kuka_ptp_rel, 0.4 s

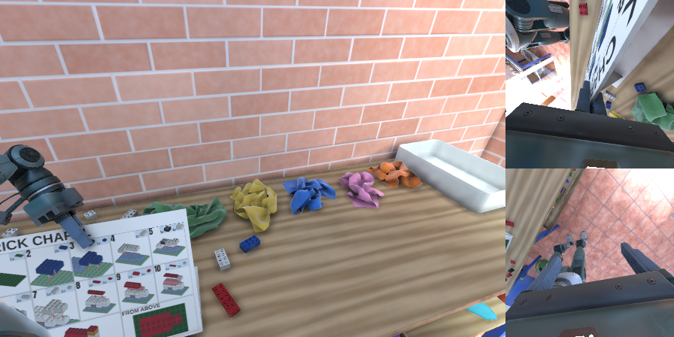R joints 130 68 -94 116 -60 113 -127, 329 -301 474, 0 0 -100, 0 -100 0, 110. L joints 51 89 -65 71 130 -94 -67, 330 515 235, -7 -64 -76, 69 52 -50, 3. Torso joints 497. Base. Head 22 31. Camera 113 34 648, 80 32 -51, 38 -93 0

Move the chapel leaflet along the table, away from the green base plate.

R: PTP_REL {A1 -0.05, A2 -0.01, A3 -0.03, A4 -0.06, A5 -0.05, A6 -0.02, A7 -0.07}
L: PTP_REL {A1 4.17, A2 -0.03, A3 5.51, A4 7.80, A5 -0.70, A6 -0.13, A7 14.65}
L: GRIP(0.0)
